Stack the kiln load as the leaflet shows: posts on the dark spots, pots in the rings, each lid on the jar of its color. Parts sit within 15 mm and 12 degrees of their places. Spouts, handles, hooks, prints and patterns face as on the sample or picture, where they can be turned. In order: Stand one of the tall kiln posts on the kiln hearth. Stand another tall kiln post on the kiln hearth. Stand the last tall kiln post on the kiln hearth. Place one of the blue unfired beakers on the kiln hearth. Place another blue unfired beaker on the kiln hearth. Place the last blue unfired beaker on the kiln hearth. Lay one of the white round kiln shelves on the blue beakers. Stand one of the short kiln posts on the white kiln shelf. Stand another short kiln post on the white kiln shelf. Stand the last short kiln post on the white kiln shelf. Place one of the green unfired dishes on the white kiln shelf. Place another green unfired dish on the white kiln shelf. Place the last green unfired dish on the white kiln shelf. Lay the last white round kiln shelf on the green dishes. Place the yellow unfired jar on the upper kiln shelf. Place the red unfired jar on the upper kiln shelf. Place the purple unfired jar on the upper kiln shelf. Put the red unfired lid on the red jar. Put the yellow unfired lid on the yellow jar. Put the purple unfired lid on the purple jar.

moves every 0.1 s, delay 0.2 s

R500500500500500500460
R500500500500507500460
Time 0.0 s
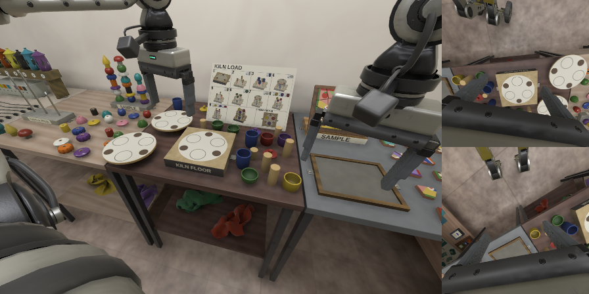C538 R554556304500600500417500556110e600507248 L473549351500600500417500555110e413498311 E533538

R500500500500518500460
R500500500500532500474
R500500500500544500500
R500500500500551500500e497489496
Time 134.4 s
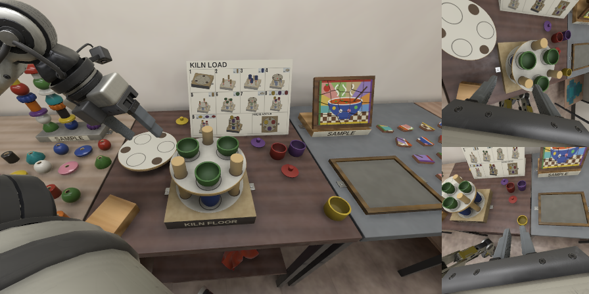C542 R584553286480577561595501531020e622523186 L458562328541589520590464476075e387552281 E532542

L475514510499484491500
L476517510499484491500e506522468
L478519510499484491500e508521471
L480520510499485491500e509519473
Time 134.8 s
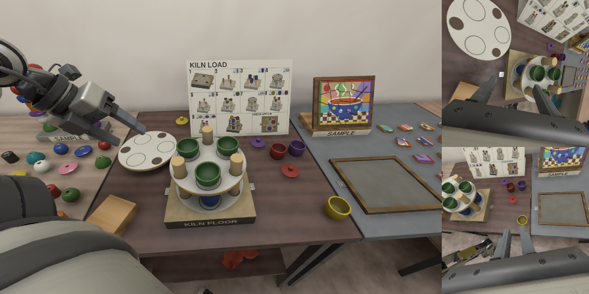C542 R584553286480577561595501531020e622523186 L447569332548583529587451499075e388562266 E532543

L480521509498485490500e510517474
L481522509499484490500e509512474
L482523509499484491500e504501472
L482523509498484491500e500492475
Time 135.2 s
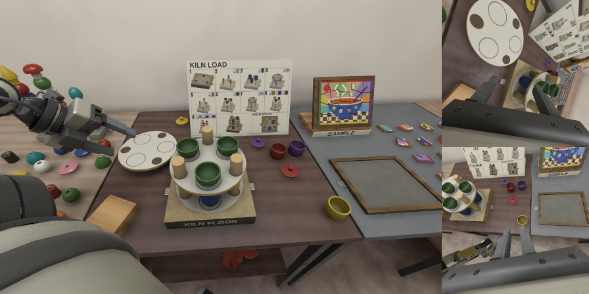C542 R584553286480577561595501531020e622523186 L438578336552576539576438520075e392569254 E532542

L481522510499484491500e499488477
L481523510499484491500e497484480
L479524510499484491500e495479484
L476529511499485491500e494479491
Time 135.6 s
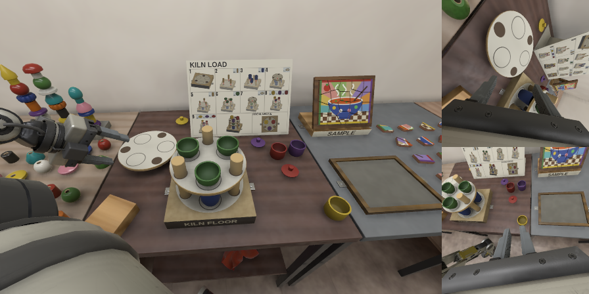C542 R584552286480577561595501531020e622523186 L430588341551570550560429538075e391564244 E532542

L473534513499486492500e493482499
L474537514499490494500e492486509
L478535514500495497500e492489516
L486526512500498499500e492489517
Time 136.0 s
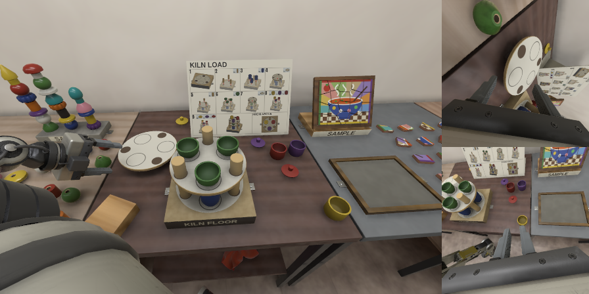C542 R584553286480577561595501531020e622523186 L419602346549565559542424550075e388556243 E532543

L495516508e494492514
L499507504e497496507
L500502502
hold
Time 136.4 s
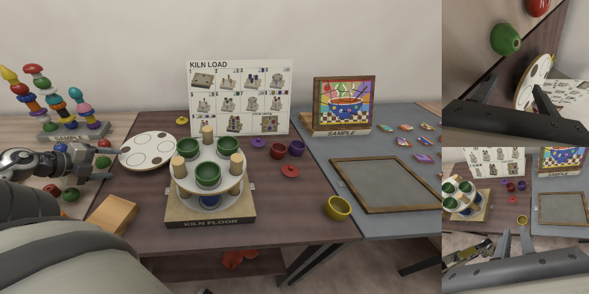C542 R584552286480577561595501531020e622523186 L416610350548564559540423550075e385553249 E532543

hold
L504503506501500501469
L507503511
L511502515501500500500
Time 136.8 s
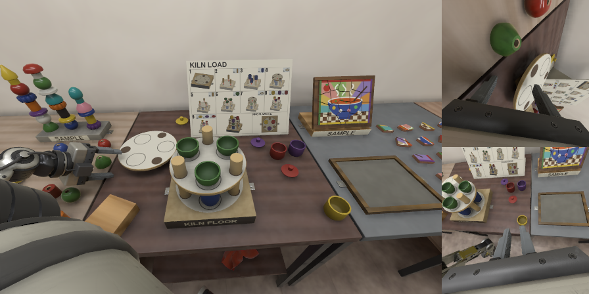C542 R584552286480577561595501531020e622523186 L416610351547565559541424551060e385552250 E532542

L511500513
L509500511
L507501508
L504501505
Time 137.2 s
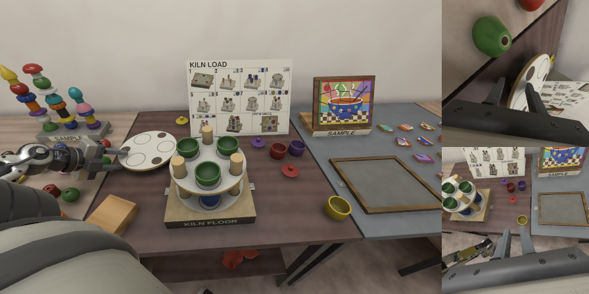C542 R584552286480577561595501531020e622523186 L420611356547565560541424550044e384552256 E532542

L502500503
hold
hold
hold
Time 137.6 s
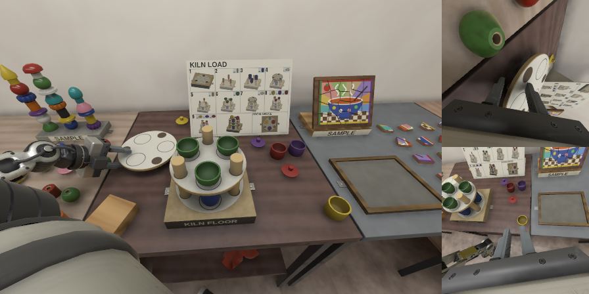C542 R584552286480577561595501531020e622523186 L422611358547565560541424550044e384551258 E532543

L500500500500500500460
L501500500500500500460
L501500500500500500460
L499504498499500500490
L499505499498500501490
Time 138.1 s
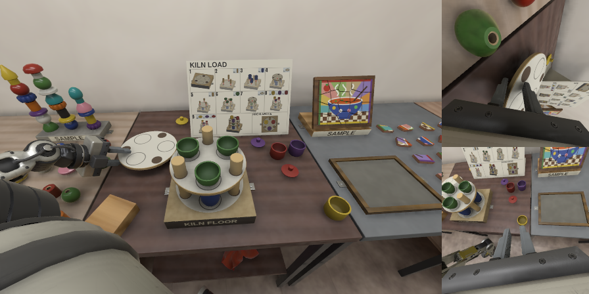C542 R584552286480577561595501531020e622523186 L422610359548563561540422548031e384552258 E532542

L499506499497500502490e499497504
L499505499496500503490e498494504
L499506499496500503500
hold
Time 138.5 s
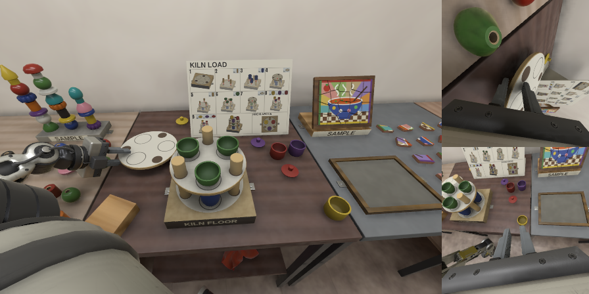C542 R584552286480577561595501531020e622523186 L422610358549561562538421548029e385554256 E532542

hold
hold
L499503499498500502500
L499499499500500500500
L500492500504500497500
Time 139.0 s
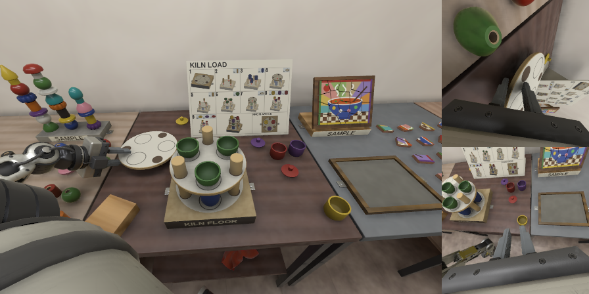C542 R584553286480577561595501531020e622523186 L422610359549561563538421547029e385555256 E532542

L501486501508501494490e506512488
L502481501511501492490e507513487
L503478501513500491490e508514487
L504476501513500490491e510515488
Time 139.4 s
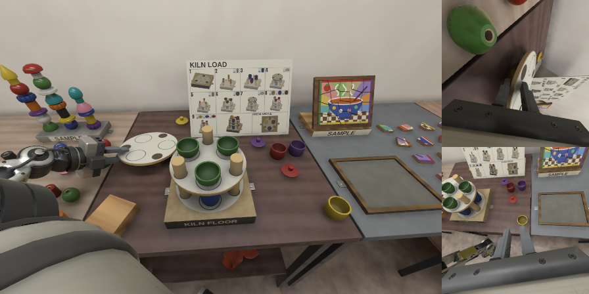C542 R584553286480577561595501531020e622523186 L423605359554549568530413538019e388562250 E532542

L504476501514500490493e511516491
L504477501514500490495e510515493
L506473501514500489495e506509496
L507472500514502489495e503505500
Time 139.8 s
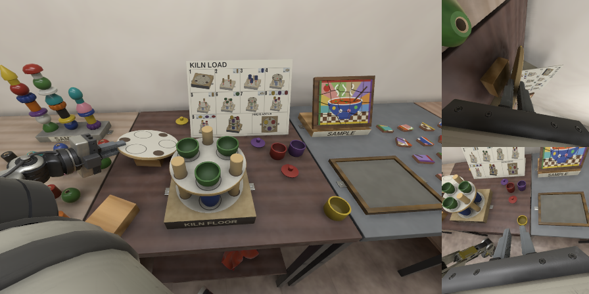C542 R584553286480577561595501531020e622523186 L424595359560525576516403519009e393569246 E532542

L508472499513505489500e501503504
L511470498508511492500e491490512
L515469497503516496500e485479518
L516473497501518498500
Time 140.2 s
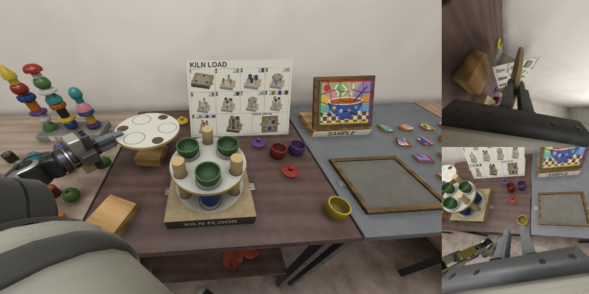C542 R584553286480577561595501531020e622523186 L427584359566502575502400501009e391567248 E532542

L515477497501517498500
L515480497501517498500
L517482496501518498500
L518484496500518498500
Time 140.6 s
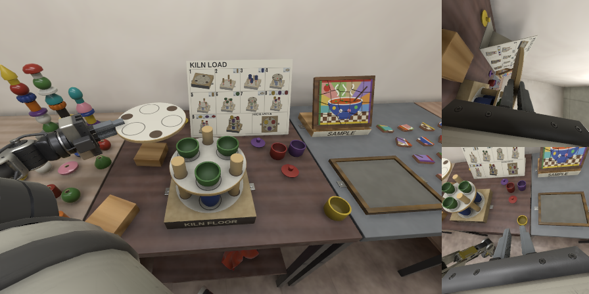C542 R584553286480577561595501531020e622523186 L434573357584501554501400499009e386559258 E532543

L519485496500517498500
L521487495501517498500
L521489495500517498500
L521491496500517498500
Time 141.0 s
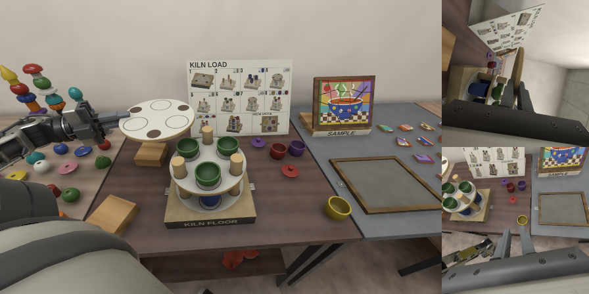C542 R584553286480577561595501531020e622523186 L442567355596501528501400499009e385554270 E532543

L521492496500517497500e505494532
L522494495499517498500e506491533
L521495495499517498500e507482536
L521496495500518498500e510472540
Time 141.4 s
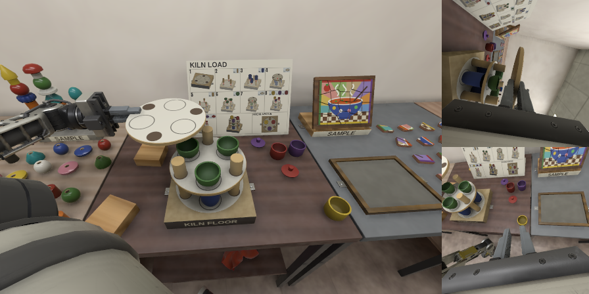C542 R584553286480577561595501531020e622523186 L452564353600500501500400499009e387550284 E532542

L520496495500518499500e514468542
L521497495499517499500e518469541
L521498495499517499500e524473540
Re501501500 L521499496499518499500e528481538
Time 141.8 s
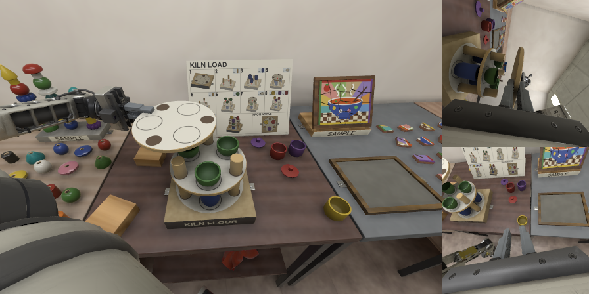C542 R584553286480577561595501531020e622523186 L461563351596500473500400499009e393537302 E532543

L521498496499518499500e529489534
L524500495499518498500e530497532
L527500496499517498500e531502529
Re500500501 L532505497498512499500e528508523
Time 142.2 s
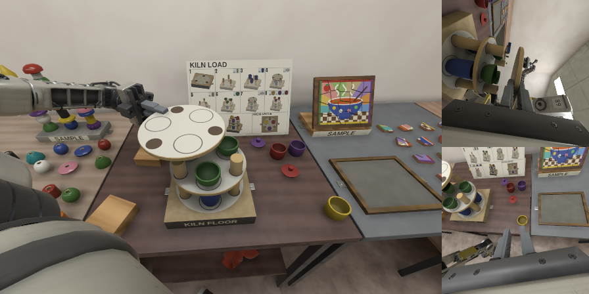C542 R584553285480577561595501531020e622523186 L470563349585501448500400499009e406531317 E532542

L534508498498507499500e524510516
L524510499e516509511
L512509499e509507506
L504504500499500499500e505504504
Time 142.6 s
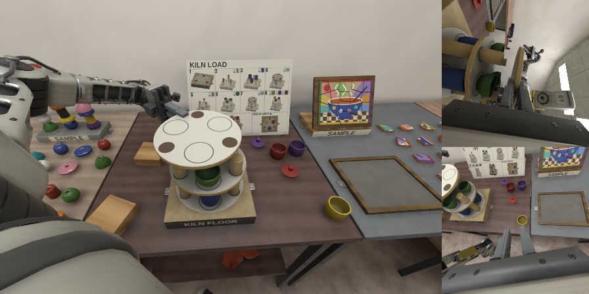C542 R584553286480577561595501531020e622523186 L483566348575500434499400499009e417535325 E532542

L501500500e503501502
L500498500498500499500e500501499
hold
hold
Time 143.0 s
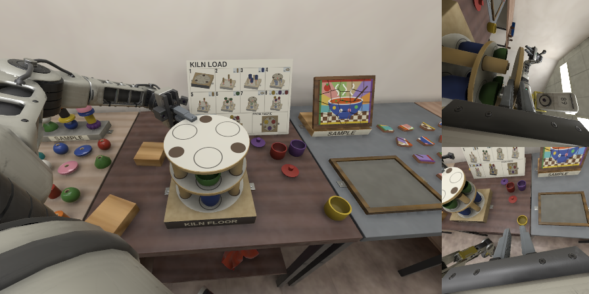C542 R584552286480577561595501531020e622523186 L485568348575500434499400499009e418535326 E532543

L501503499497501499500
L501506498497502499500
L501507498497503499500
L501506499497502499500
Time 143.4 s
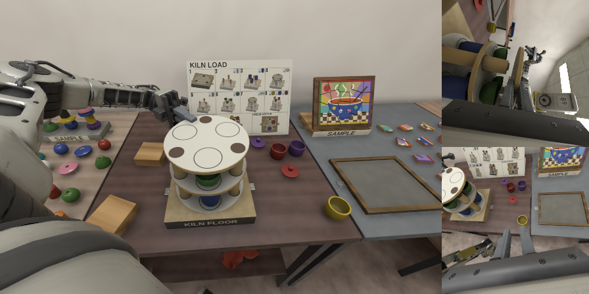C542 R584553286480577561595501531020e622523186 L485570348574499433500400500009e419536326 E532542

L501505499
L500504499498500500500
L500502500
L500501500
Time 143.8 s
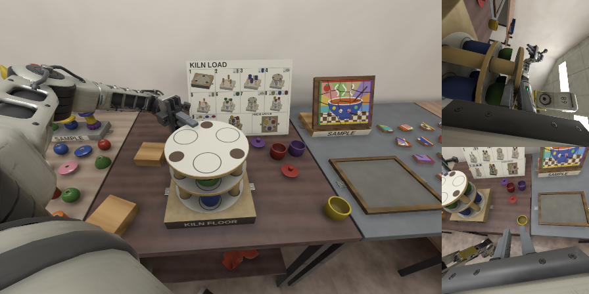C542 R584553286480577561595501531020e622523186 L486573348573499432500400502009e421538327 E532543

hold
hold
L500501499500501501510
hold
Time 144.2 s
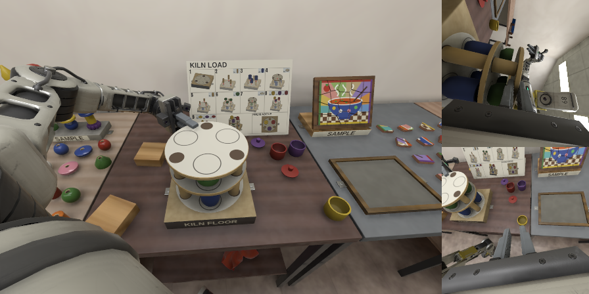C542 R584553286480577561595501531020e622523186 L486573348573498432500400502009e422538328 E532543

L500501500499500500500
hold
L500500500
hold
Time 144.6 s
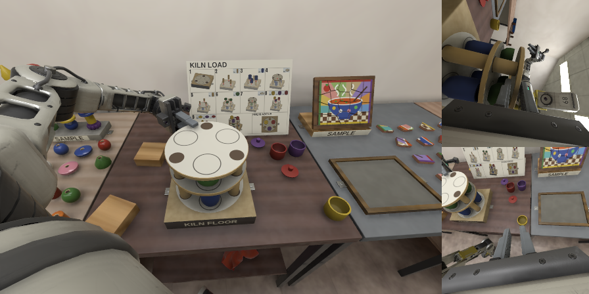C542 R584553286480577561595501531020e622523186 L486574348573499431500400502019e422538328 E532543

hold
R500505502500500500540 L495500504
R500512505500500500540 L489499509
R499522510501500500540 L481498515502499502500
R499532514503500501519 L474496518505497503500
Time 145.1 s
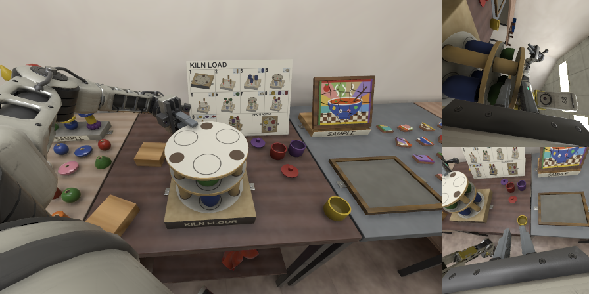C542 R584554286480577561595501531037e622524187 L484574349573499431500400502019e422539328 E532542

R499539518505500501500e503508508 L476495513509495505500
R499542520507500502500 L482496506512494508500
R499543520508501502500 L487496502514493509500
R499544520508501503500 L490496501514492509500
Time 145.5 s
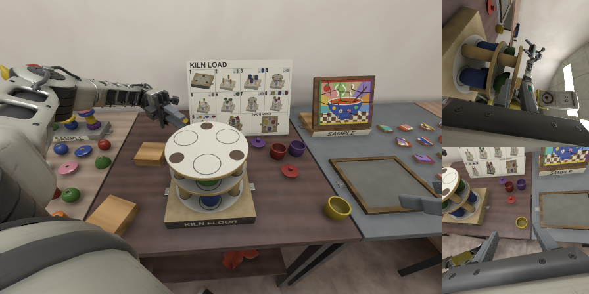C542 R584569293479573565595500531072e623528191 L475572355576510436507401492019e417536325 E532543

R499544520508500502500 L491496500514492510500
R499543520508500502500 L490496500514493510500
R498540518 L490496500513493509500
R498535515503501501500e498521519 L490496500513493509500
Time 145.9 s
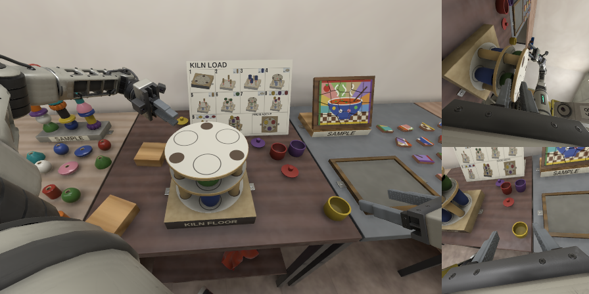C542 R583588302476564573595500531072e624537199 L470570355579534450523407473019e404531315 E532543

R498525512 L490496500514493509500
R498515507 L490496499514493509500
R500506503 L489496499513493509500
R500502501 L489495500513493509500
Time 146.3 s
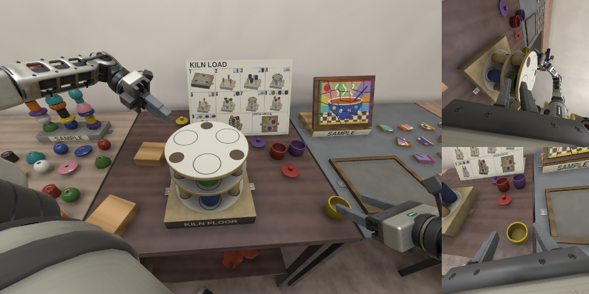C542 R582601308476561576595500530072e623544205 L465568355578554468539418457019e395533305 E532543

L489495500513493509500
R500500500 L489495500514493509500e490513479
L489495500514492509500e492513482
L489494500513492509500e493511482
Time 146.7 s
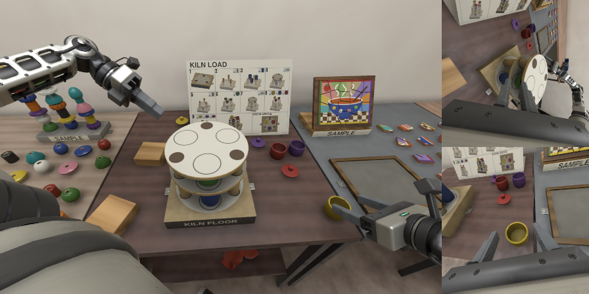C542 R582603308476561576595500530072e623544205 L461566355572569489554435447019e390538296 E532543

L489495499513493510500e494510483
L489494499514493509500
L488494500514493509500
L488493500513493509500
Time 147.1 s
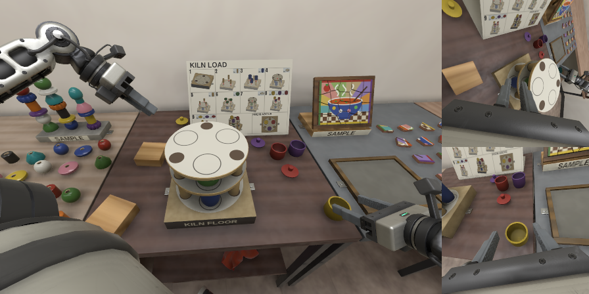C542 R582603308476561576595500530072e623544205 L456564355561578512569455443019e387543288 E532542

L488493499513493509500
L488493499513493509500
L487492498513492509500
L486490496513493509500
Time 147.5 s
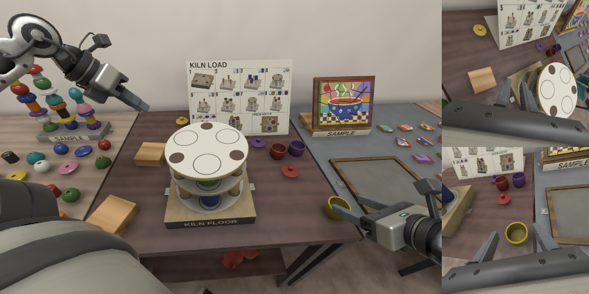C542 R582603308476561576595500530072e623544205 L450561355548580535580477444019e385545281 E532543

L482487492511494508500
L479485489508496506500e499512483
L482487489504498503500
L488491492
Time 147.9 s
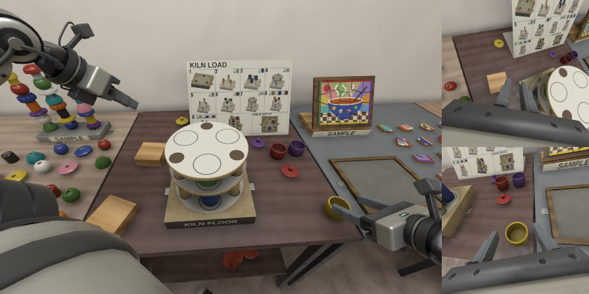C542 R582603308476561576595500530072e623544205 L443556352533577554587497450019e384549273 E532543

L494496496500500500500
hold
hold
hold
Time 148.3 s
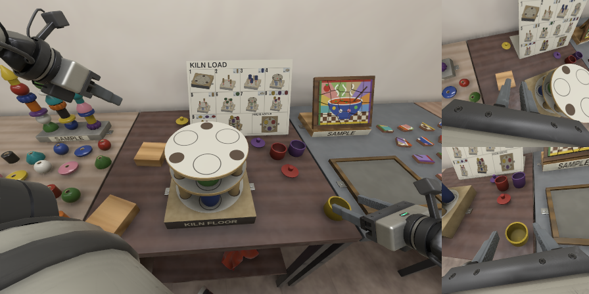C542 R582603308476561576595500530072e623544205 L438552349532576556587500451019e384550271 E532543

R500506502
R499512505
R497516508500499500500
R496518508
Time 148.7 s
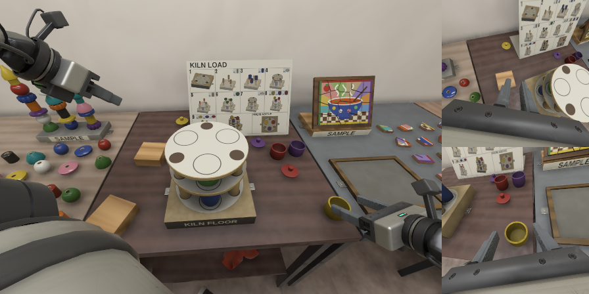C542 R582605309476561576595500530072e623546206 L439552349532577556587500451019e384550271 E532542

R498515507
R499511505
R499507503
R499504502
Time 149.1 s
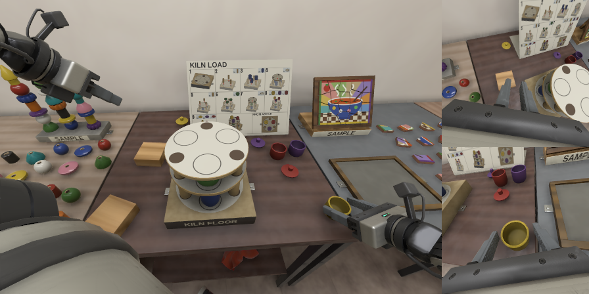C542 R581612312475561576595500531072e622551210 L439552349532577556587500451019e384550271 E532543

hold
hold
hold
R501500500500500500478
hold
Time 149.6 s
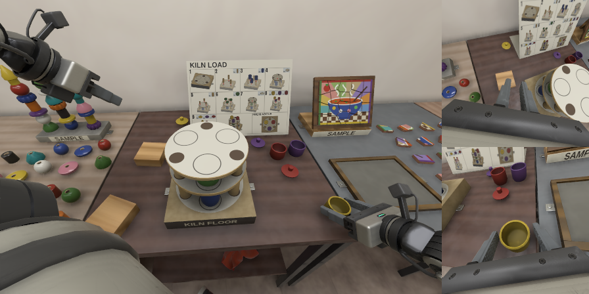C542 R580613313476561576595500531072e621552211 L439553349532577556587500451019e384550271 E532543

hold
R500500500
hold
R500500500500500500496
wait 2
R497494500
R493487502
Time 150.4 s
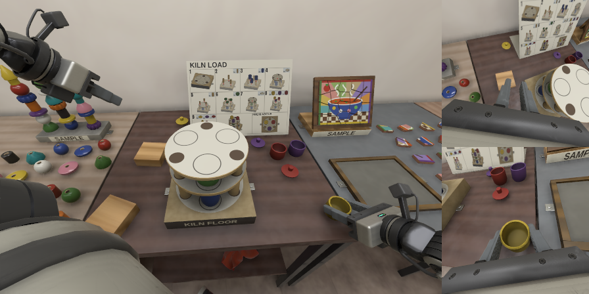C542 R581613313476561576595500531053e621551211 L439552349532577556587500451019e384550271 E532543

R487475504e502489506
R481465505500499500500
R477458506500497500500
R475455506500495500500
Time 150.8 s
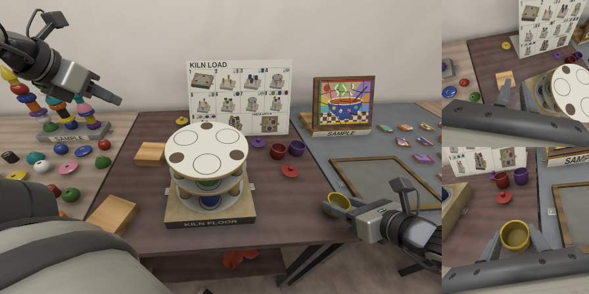C542 R577605314476561576595500531053e622547213 L439552349532577556587500451019e384550271 E532543

R474454506500493500500
R472455507500492500500e499470518
R469457508500492500500
R466460508500492500500
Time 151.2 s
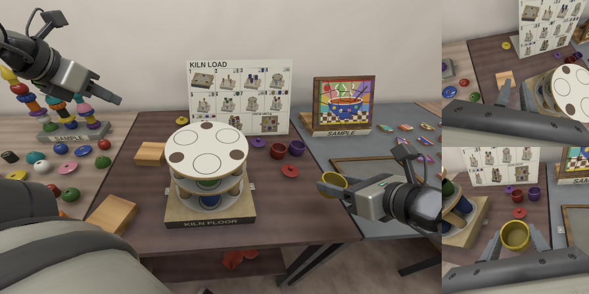C542 R565585317469561573592500539053e622536219 L439552349532577556587500451019e384550271 E532543

R462465509500492501500
R458469510500492501500
R455475512500492500500e484483534
R452481512500492500500e479484537
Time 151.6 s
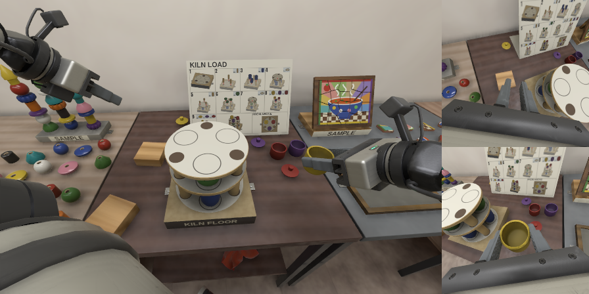C542 R550568321460561569587500550053e618528231 L439552349532577556587500451019e384550271 E532542

R450487512500492500500
R449490513501492500500
R449490513501492500500
R449491512500492501500e470494532
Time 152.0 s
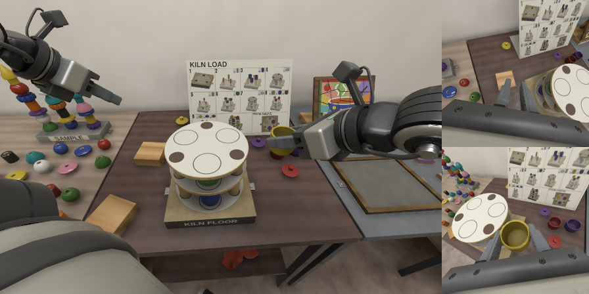C542 R528561326452561563580500560053e608523248 L439552349532577556587500451019e384550271 E532543

R449491512500492501500
R449492512500492500500
R450493512500494500500
R450494513501496500500
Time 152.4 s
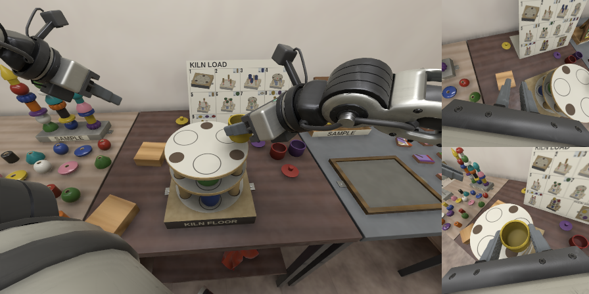C542 R505557332445561557572501570053e593521262 L439552349532577556587500451019e384550271 E532542

R453499512501497500500
R460505511e464501516
R474509508e475502510
R487509504
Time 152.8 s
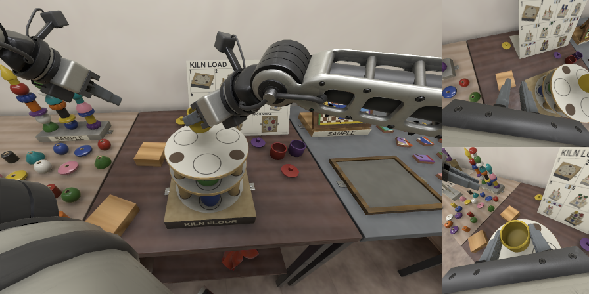C542 R484556337441561553567500574053e576521271 L439552349532577556587500451019e384550271 E532542

R496506501
hold
hold
R500500500
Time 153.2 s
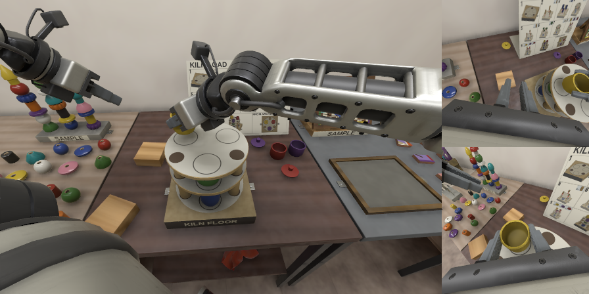C542 R479559339441561553567500574053e573522273 L439552349532577556587500451019e384550271 E532543

R500501500
R500506500
R500511499
R499513499
R499511500
